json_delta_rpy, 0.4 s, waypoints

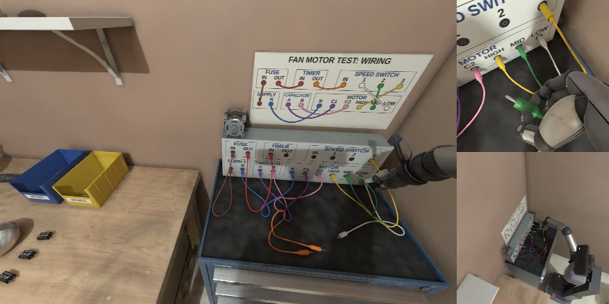R 551 -378 1109, 16 70 -70, 45 -68 -58, 2, tips 15 28 90, 15 48 92, 5 38 53, -8 36 47. Base. Head 6 38. Camera 137 6 1530, 78 8 -61, 10 -100 0

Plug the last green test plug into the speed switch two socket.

{"arm": {"position": {"x": 49.8, "y": -26.1, "z": -10.8}, "rotation": {"roll": -4.2, "pitch": -2.6, "yaw": -30.7}, "grip": 0.00, "thumb": {"thumb_x": 0.1, "thumb_y": 5.0, "thumb_z": -2.3}, "index": {"index_x": 0.4, "index_y": -5.9, "index_z": -2.5}, "middle": {"middle_x": 0.0, "middle_y": 0.0, "middle_z": -0.1}, "ring": {"ring_x": 0.0, "ring_y": 0.0, "ring_z": -0.1}}, "base": {"forward": 0.1, "left": 0.0, "turn_left": 0.0}, "head": {"pan": -0.1, "tilt": 0.0}}
